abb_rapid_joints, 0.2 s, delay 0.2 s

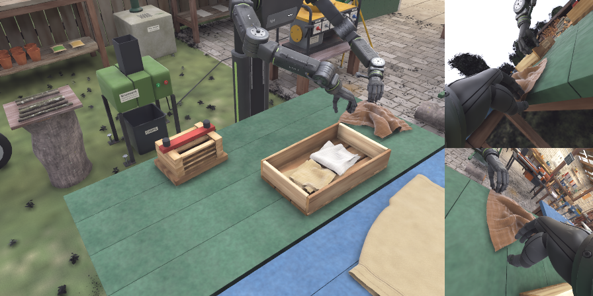R joints 75 32 -92 59 111 -44 -46, 639 -149 74, 1 1 -100, 50 87 2, 35, tips 12 16 104, 18 63 105, 3 63 105, -11 64 102, -23 65 92. L joints 34 29 -48 63 131 -31 -94, 605 99 6, 35 -50 -79, -46 65 -61, 12, tips 13 -26 104, 17 -51 105, 3 -51 106, -11 -51 102, -23 -52 92. Torso joints 745. Base. Camera 1391 -1245 858, -66 44 -60, 59 80 -6
T_ROB_R: MoveAbsJ [74.8,32.0,-92.2,59.2,111.2,-44.2,-46.4], vmax, fine, tool0;
T_ROB_R: g_MoveTo 34.8;
T_ROB_R: Set_thumb [12.0,15.6,104.4];
T_ROB_R: Set_index [17.9,62.8,105.4];
T_ROB_R: Set_middle [3.1,63.2,105.1];
T_ROB_R: Set_ring [-10.6,63.7,102.2];
T_ROB_R: Set_little [-23.2,64.8,92.0];
T_ROB_L: MoveAbsJ [34.2,29.0,-48.2,62.9,130.6,-31.4,-94.2], vmax, fine, tool0;
T_ROB_L: g_MoveTo 12.0;
T_ROB_L: Set_thumb [13.1,-26.4,104.4];
T_ROB_L: Set_index [17.5,-51.0,105.3];
T_ROB_L: Set_middle [3.3,-51.1,105.5];
T_ROB_L: Set_ring [-10.9,-50.6,102.3];
T_ROB_L: Set_little [-23.3,-52.4,92.1];
Set_torso [744.5];
Set_base [0.0,0.0,0.0];

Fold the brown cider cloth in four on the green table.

T_ROB_R: g_MoveTo 34.6;
T_ROB_R: Set_thumb [12.1,15.4,104.4];
T_ROB_R: Set_index [17.8,62.3,105.3];
T_ROB_R: Set_middle [3.2,63.8,105.1];
T_ROB_R: Set_ring [-10.6,63.3,102.2];
T_ROB_R: Set_little [-23.1,65.0,91.9];
T_ROB_L: g_MoveTo 0.5;
T_ROB_L: Set_thumb [15.3,-52.5,93.4];
T_ROB_L: Set_index [16.5,-37.3,100.0];
T_ROB_L: Set_middle [3.3,-43.6,102.3];
T_ROB_L: Set_ring [-10.9,-45.6,102.3];
T_ROB_L: Set_little [-23.3,-47.4,92.1];
